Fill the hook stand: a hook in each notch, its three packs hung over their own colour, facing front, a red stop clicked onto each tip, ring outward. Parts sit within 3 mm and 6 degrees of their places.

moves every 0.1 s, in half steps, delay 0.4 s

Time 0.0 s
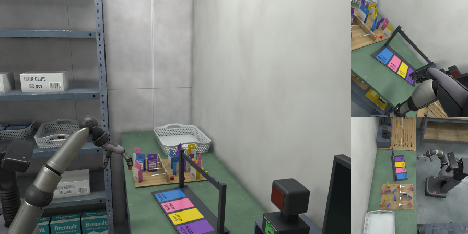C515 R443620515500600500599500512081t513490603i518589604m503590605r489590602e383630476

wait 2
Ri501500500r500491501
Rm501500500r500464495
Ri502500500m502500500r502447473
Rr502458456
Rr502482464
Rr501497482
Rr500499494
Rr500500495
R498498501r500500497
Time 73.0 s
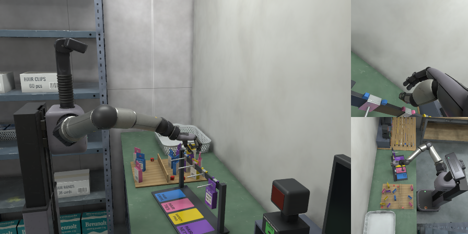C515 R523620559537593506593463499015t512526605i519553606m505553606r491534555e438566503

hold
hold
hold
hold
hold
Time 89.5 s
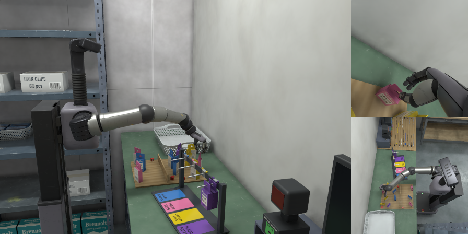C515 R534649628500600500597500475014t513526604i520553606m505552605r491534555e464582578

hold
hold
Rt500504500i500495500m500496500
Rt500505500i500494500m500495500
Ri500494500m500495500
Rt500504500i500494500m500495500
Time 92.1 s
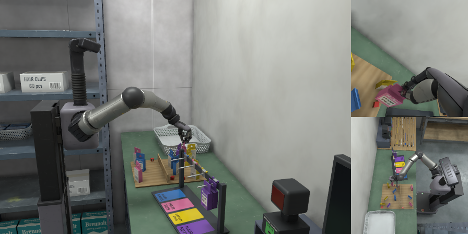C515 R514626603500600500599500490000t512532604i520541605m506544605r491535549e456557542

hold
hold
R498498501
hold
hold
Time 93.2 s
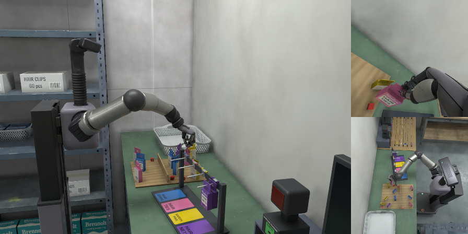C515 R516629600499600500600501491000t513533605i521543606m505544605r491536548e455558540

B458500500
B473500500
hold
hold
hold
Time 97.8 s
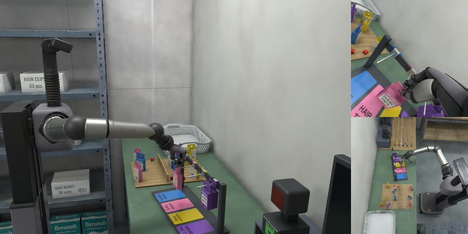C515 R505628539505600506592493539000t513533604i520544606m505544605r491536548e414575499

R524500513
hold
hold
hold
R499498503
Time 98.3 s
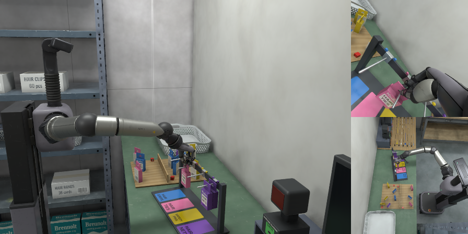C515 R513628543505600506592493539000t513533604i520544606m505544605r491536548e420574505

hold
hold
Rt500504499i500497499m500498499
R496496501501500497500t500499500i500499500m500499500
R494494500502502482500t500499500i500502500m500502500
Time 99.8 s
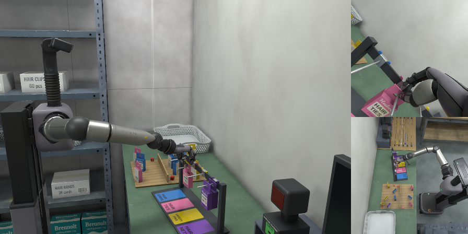C515 R515627543539591516584458535014t513526605i520553607m505552605r491534552e414576498

R511498507
R506498504
hold
R501498502
hold
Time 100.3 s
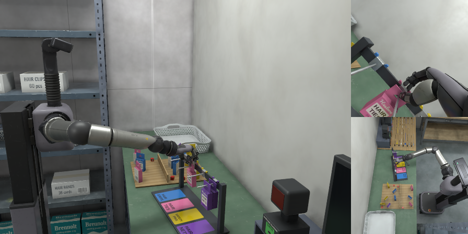C515 R519627545545587519581452534014t513526605i520552605m505553605r491534555e415580498

hold
hold
hold
hold
R494492502
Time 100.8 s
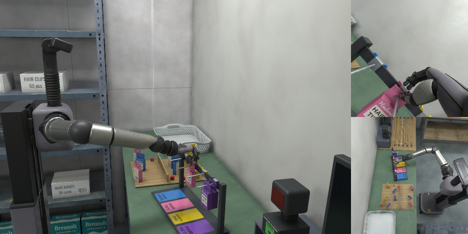C515 R519627546545587519581452534014t513526605i520552605m505553605r491534555e416579499

R494486500
R494480500
R494474502
R496474501
R497476503
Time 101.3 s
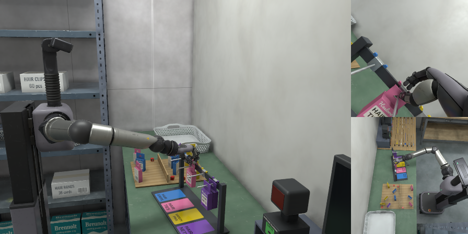C515 R519626546545587519581452534014t513526605i520552605m505553605r491534555e416579499

R499484503
hold
hold
hold
R496498501
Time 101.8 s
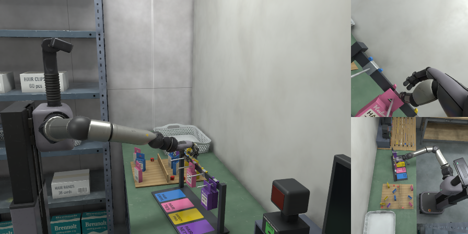C515 R519622545545587519581451534014t513526605i520552605m505553605r491534555e415576499

hold
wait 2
Re498512494
Re498526490
R499500503e497538486
Re497540486
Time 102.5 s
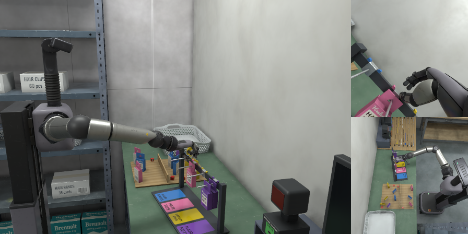C515 R519622545545587519581452534014t513526605i520552605m505553605r491534555e415575499

Re498540488
hold
hold
hold
hold
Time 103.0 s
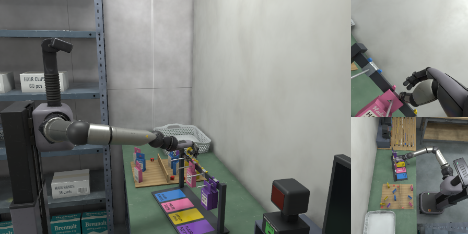C515 R519622545545588519581452534014t513526605i520552605m505553605r491534555e415580498

hold
R494494524500502500500
R486490550499506503500
R478482593496518512500
R472476629494534519500
R468476660492550526500
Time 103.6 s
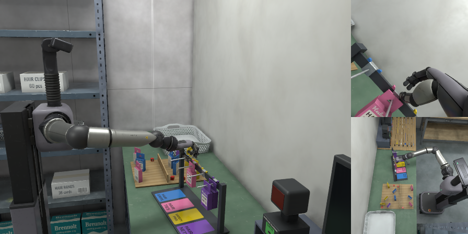C515 R519622545545587519581452534014t513526605i520552605m505553605r491534555e414583497

R465482674494560530500
R463494681496564531500e587458660
R461508680497566533500e577468685
R461530676500566536500e564492700
R461548669504564535500e545512707
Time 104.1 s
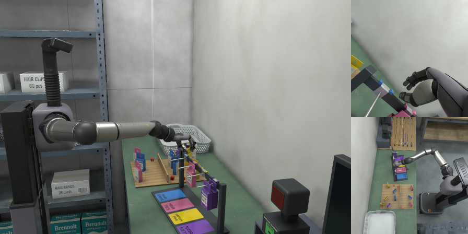C515 R514619566537593508591463519014t513526605i520552605m505553605r491534555e425578509

R461572658508562533500e527540705
R464588643509558531500e506560693
R470596611508544523500e496572654
R477594578505530515500e487568611
R486576543
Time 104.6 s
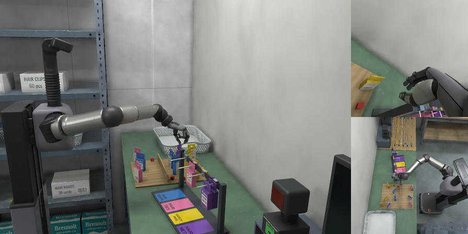C515 R508622597516599497597483480014t513526605i520552605m505553605r491534555e436575540

R492556520
R496536508
R497522503
hold
R498504501
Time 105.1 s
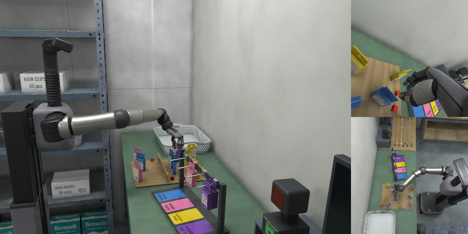C515 R502640619500600499588500453014t513526605i520552605m505553605r491534555e436587569

hold
hold
hold
hold
hold
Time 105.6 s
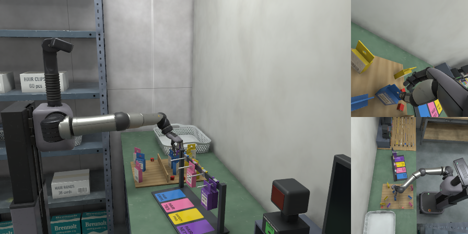C515 R502646620500600499588500452014t513526605i520552605m505553605r491534555e436590571

R497498499
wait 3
R497510499503500501500
R497524497503498501500
R497530497
R497526499
hold
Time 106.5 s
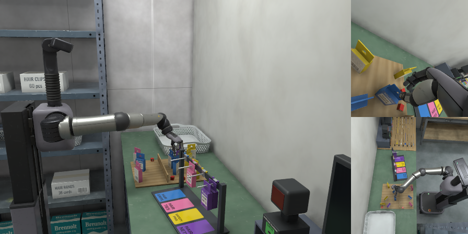C515 R502646620500600500588500452014t513526605i520552605m505553605r491534555e436590570

R498506501
hold
hold
hold
Rt500505500i500496500m500495500
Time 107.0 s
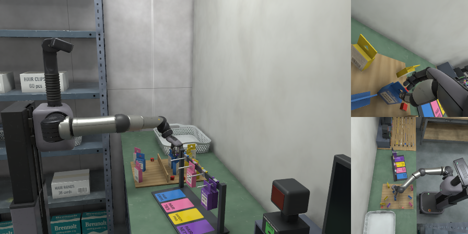C515 R502651619499600501588501453014t513526605i520552605m505553605r491534555e436592570

hold
Rt500505500i500496500m500495500
Rt500505500i500496500m500495500
Rt500505500i500496500m500495500
Rt500505500i500496500m500495500
R495490493t500500499i500495500m500500499
R492474484t500506498i499499499m500497498
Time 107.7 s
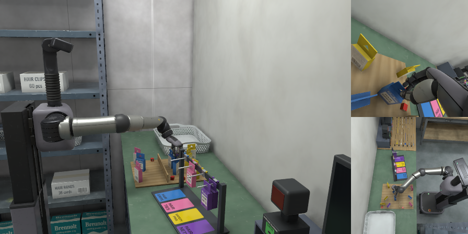C515 R502651619500600501588501453005t513531605i520549605m505548605r491534555e436592570

R486452456500488500500t501510496i499498498m500496497r500500498
R477428419500470500500e515438365
R469412384500450500500r500500497e504432311
R461404361502434499500t500507498i499496499e482436285
R454408349502426499500m499495498r500500498e457454280
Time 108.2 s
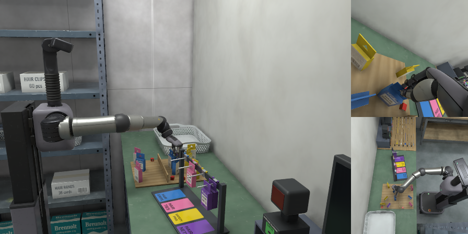C515 R502650618500600501588501453000t513533605i520544606m505545605r491534555e437591569

R451422341500422500500r500500498e430476283
R449442335500422500500
R451466335500422500500m500496499r500501498
R460486347500432500500
R475500366500448500500
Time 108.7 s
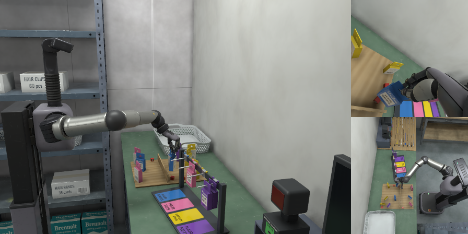C515 R497634597500600501599500483000t513534605i520546605m506545605r491534552e436579535

R494504402500468500500
R512506445500482500500t501508497r500501499
R521506475
R519504495
R513502502
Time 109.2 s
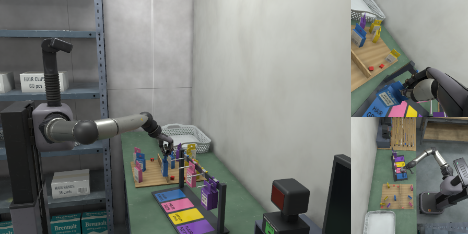C515 R489627565500600501595500532000t513534605i520545605m505544606r491535549e418581500

hold
hold
hold
R499498503
hold
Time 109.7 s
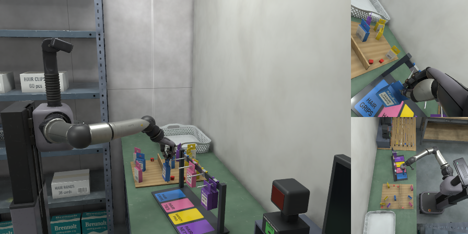C515 R492629558500600501592500539000t513534605i520545605m506544606r491536548e415583497

R499498504
hold
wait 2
R505498507501494491500
R510496509502486487500
R516496514502486487500
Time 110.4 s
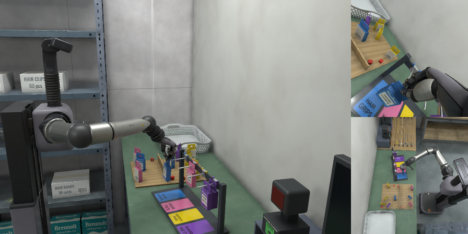C515 R492629558500600501592500539000t513534605i520545605m506544606r491536548e415582498

R522496513
R535496519e523502522
R546498522e533502533
R549498523
R546496522
R534500518
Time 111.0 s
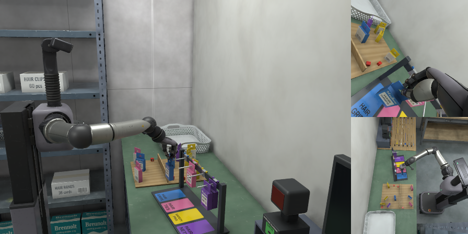C515 R495628560506600502589494545000t513534605i520545605m506544606r491536548e417583499

R524500513
hold
hold
hold
hold
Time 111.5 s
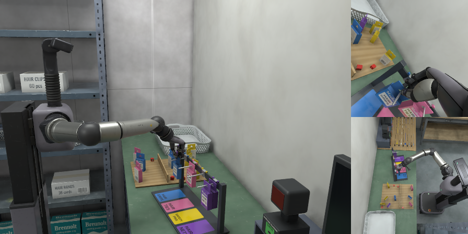C515 R504628564506600502589494545000t513534605i520545605m506544606r491536548e423583506

Rt500506498i500498499
R498496501501502497500t500502500i500499500m500499500
R497496499508508482500t500499500i500501500m500501500
R495494498519516463500t500498500i500502500m500502500
R496494499527514446500t500497500i500503500m500504500
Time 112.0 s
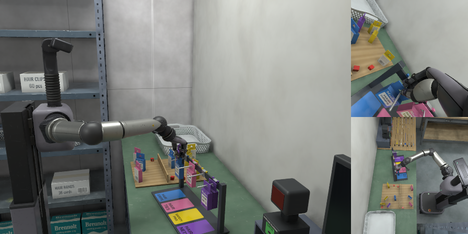C515 R505628564506600502589494545000t513534605i520545605m506544606r491536548e423583506

R495492504530508436500t500496500i500505500m500505500
R501494508523500447500t500494500i500505500m500507500r500499503
R509494514517498464500m500505499r500499504
R516496514r500499505
R519498512r500499504
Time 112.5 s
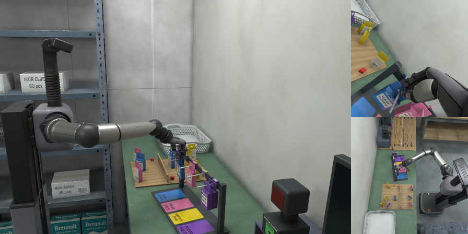C515 R506628564527596510589472537005t513531605i520548605m506547606r491536548e418586499

R516498509
R512498509
R506498506m500499500r500500501
R503498503
hold
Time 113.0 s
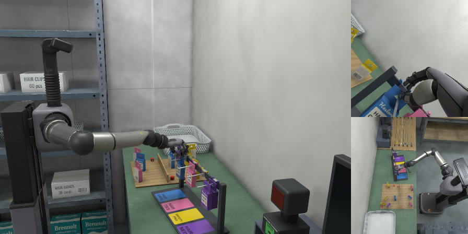C515 R509627566545588519581452533015t513526605i520552605m506553605r491534554e417589498

hold
hold
hold
hold
hold
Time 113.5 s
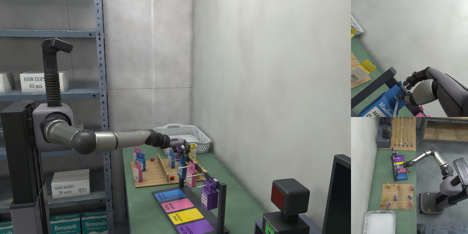C515 R511627567545587519581451533014t513526605i520552605m506552605r491534555e418589499

hold
hold
R496492501
R493486498
R491474486
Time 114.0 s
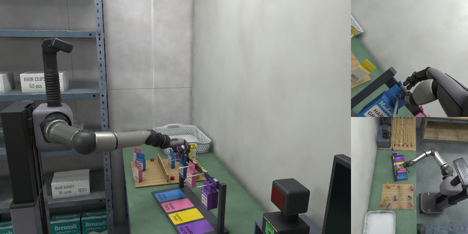C515 R511627567545587519581451533014t513526605i520552605m506552605r491534555e418589499

R488464468500506500500
R483456434499524503500
R476454403496546508500
R471456383498568511500
R471456379497584516500
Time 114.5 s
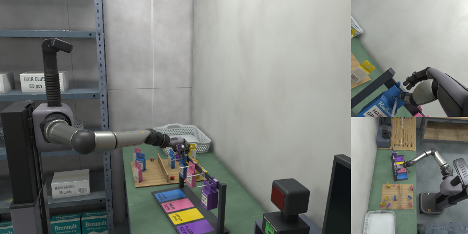C515 R510625566545587519581451533014t513526605i520553605m506552605r491534555e417588499

R473458378500594517500
R473460378502598516500e497490499
R474466375504600516500e506488506
R473472372505600515500e512490510
R472480370507600514500e516488514
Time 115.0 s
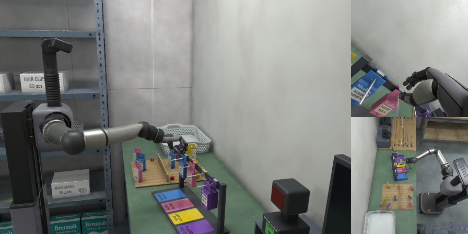C515 R506617547544590504590456507014t513526605i520553605m506552605r491534555e410587493

R472486370509600514500e521490518
R472494370511600513500
R474500369513598512500
R473506367514598510500
R473512367513598508500
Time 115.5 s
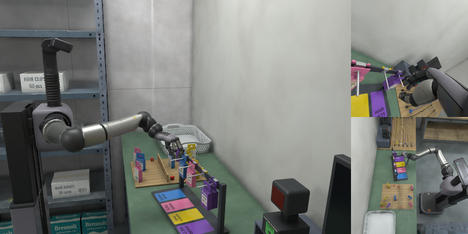C515 R501611521528594482578467447014t513526605i520553605m506552605r491534555e411584494

R471518366514598503500
R472520368513594502500
R472520376511578500500
R473518391508558499500
R478514416504536499500
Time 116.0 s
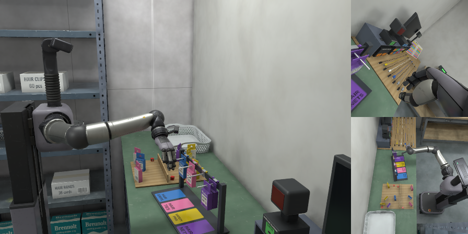C515 R494612491505598481522480404014t513526605i520553605m506552605r491534555e416582498

R485510440
R489504464
R494500479
R496498489
R496498495500500500500
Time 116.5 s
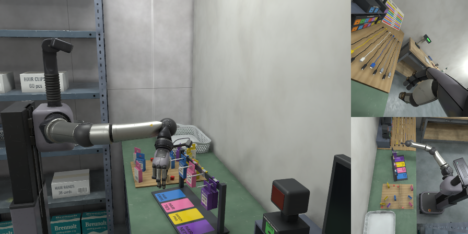C515 R490616470497599488479487403014t513526605i520553605m506552605r491534555e420583502

hold
hold
hold
hold
B501500504
